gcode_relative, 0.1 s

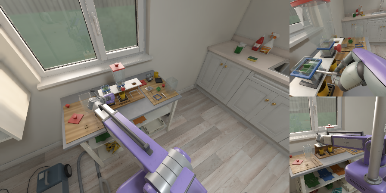R 744 -26 199, 73 -10 -67, -14 -99 0, 0, tips 15 38 122, 16 61 122, 7 33 70, -8 29 65, -17 31 56. Base. Camera 23 124 874, 58 -41 -71, -58 -82 0

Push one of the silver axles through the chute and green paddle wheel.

G91 G1 X1.1 Y-0.3 Z0.0
